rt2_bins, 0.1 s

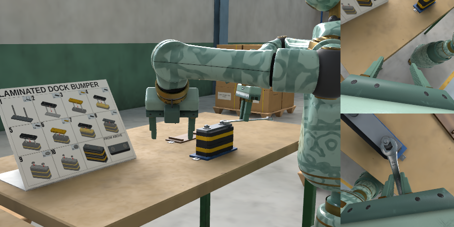R 375 -155 119, 11 9 -99, 65 -76 0, 18. L 374 494 193, 23 -52 -82, -91 -41 -1, 72. Base. Camera -14 1343 403, 41 -89 -17, -91 -42 0

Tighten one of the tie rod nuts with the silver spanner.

0 129 129 128 128 128 125 255 128 128 128 128 128 128 87 128 128 128
